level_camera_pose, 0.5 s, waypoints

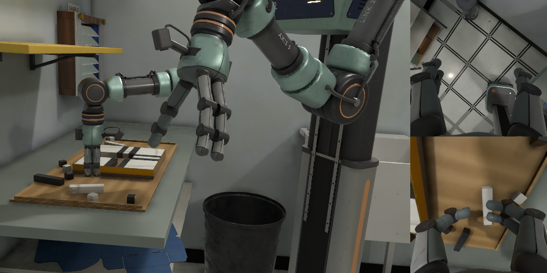R -292 358 1003, 1 100 0, 21 0 -98, 25, tips 0 -21 129, 12 20 130, -12 20 130. L -26 121 490, -22 92 -32, -55 16 82, 126, tips 0 75 145, 12 -74 147, -12 -74 147. Base. Camera 410, 1 22 97, 100 -6 0
R427589501501600500521500402025t500500500i500500500m500500500 L493530373478592468445516582126t500500500i500500500m500500500 B500500500

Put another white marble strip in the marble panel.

R424592495500600500523500403025
